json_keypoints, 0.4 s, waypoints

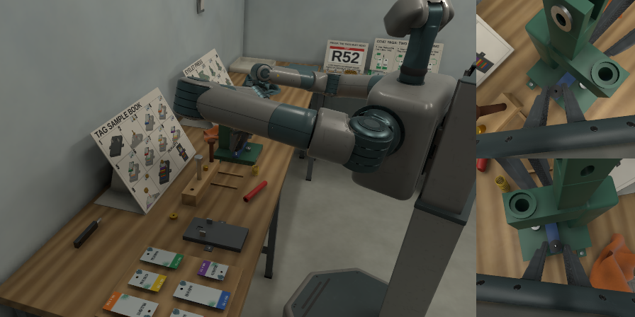R 647 -101 63, 0 37 -93, 100 1 0, 33. L 608 12 65, 40 -14 -91, -33 -94 0, 26. Base. Camera -134 1020 751, 51 -70 -51, -80 -60 3
{"right": {"points": [647.4, -146.0, 174.4, 620.7, -101.6, 62.9, 673.9, -101.0, 63.1]}, "left": {"points": [559.7, 28.8, 174.0, 599.9, -9.6, 65.2, 615.1, 33.9, 65.2]}, "base": [0.0, 0.0, 0.000]}

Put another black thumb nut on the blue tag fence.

{"right": {"points": [647.4, -145.9, 174.4, 620.8, -101.4, 62.9, 673.9, -100.8, 63.1]}, "left": {"points": [559.5, 29.1, 164.8, 603.9, 2.7, 56.0, 610.6, 21.6, 56.0]}, "base": [0.1, 0.0, 0.000]}
